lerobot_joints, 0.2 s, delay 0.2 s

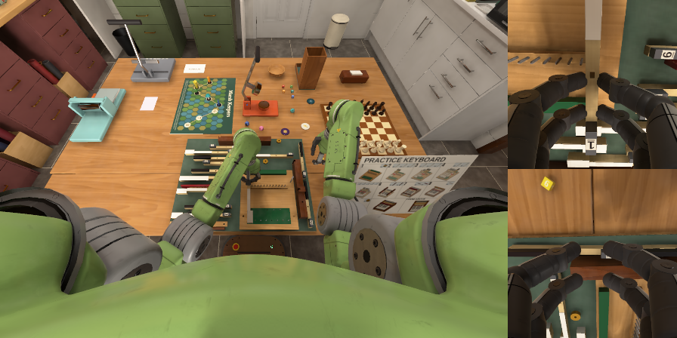R joints 12 -24 88 43 129 136 -62, 475 -280 933, 0 0 -100, -100 0 0, 21, tips 18 -18 146, 18 18 147, -18 18 147, -18 -18 147. L joints -29 -31 79 57 48 -132 -13, 402 22 887, 0 0 -100, 0 100 0, 7, tips 18 11 146, 18 -12 146, -18 -12 146, -18 11 146. Torso joints 741. Base. Head 0 63. Camera 96 -1 1567, 45 0 -89, 0 -100 0
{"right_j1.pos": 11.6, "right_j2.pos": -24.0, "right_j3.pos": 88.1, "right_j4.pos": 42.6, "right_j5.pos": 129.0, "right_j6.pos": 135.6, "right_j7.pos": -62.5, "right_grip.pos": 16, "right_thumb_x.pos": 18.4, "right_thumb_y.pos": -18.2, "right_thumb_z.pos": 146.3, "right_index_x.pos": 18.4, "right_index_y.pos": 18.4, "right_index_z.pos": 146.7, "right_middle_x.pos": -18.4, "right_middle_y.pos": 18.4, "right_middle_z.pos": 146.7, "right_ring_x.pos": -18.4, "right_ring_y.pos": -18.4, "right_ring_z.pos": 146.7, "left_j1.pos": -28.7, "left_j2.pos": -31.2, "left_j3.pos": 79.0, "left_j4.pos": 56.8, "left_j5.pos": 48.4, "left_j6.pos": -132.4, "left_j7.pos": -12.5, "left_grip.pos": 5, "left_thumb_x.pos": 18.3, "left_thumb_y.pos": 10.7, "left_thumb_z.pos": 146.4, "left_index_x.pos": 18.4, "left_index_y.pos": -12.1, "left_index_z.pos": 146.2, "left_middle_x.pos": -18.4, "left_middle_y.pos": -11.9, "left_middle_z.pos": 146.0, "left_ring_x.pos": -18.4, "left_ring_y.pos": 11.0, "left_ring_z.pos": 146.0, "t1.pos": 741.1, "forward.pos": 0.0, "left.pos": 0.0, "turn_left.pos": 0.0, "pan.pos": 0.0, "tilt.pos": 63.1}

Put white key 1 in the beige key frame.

{"right_j1.pos": 11.6, "right_j2.pos": -24.0, "right_j3.pos": 88.1, "right_j4.pos": 42.6, "right_j5.pos": 129.0, "right_j6.pos": 135.6, "right_j7.pos": -62.5, "right_grip.pos": 17, "right_thumb_x.pos": 18.4, "right_thumb_y.pos": -18.3, "right_thumb_z.pos": 146.3, "right_index_x.pos": 18.4, "right_index_y.pos": 18.7, "right_index_z.pos": 146.8, "right_middle_x.pos": -18.4, "right_middle_y.pos": 18.7, "right_middle_z.pos": 146.8, "right_ring_x.pos": -18.4, "right_ring_y.pos": -18.7, "right_ring_z.pos": 146.8, "left_j1.pos": -28.7, "left_j2.pos": -31.6, "left_j3.pos": 78.7, "left_j4.pos": 57.3, "left_j5.pos": 48.1, "left_j6.pos": -131.9, "left_j7.pos": -13.0, "left_grip.pos": 0, "left_thumb_x.pos": 18.3, "left_thumb_y.pos": -6.4, "left_thumb_z.pos": 138.1, "left_index_x.pos": 18.4, "left_index_y.pos": 12.0, "left_index_z.pos": 134.0, "left_middle_x.pos": -18.4, "left_middle_y.pos": 10.9, "left_middle_z.pos": 134.7, "left_ring_x.pos": -18.4, "left_ring_y.pos": -11.3, "left_ring_z.pos": 134.4, "t1.pos": 741.1, "forward.pos": 0.0, "left.pos": 0.0, "turn_left.pos": 0.0, "pan.pos": 0.0, "tilt.pos": 62.9}
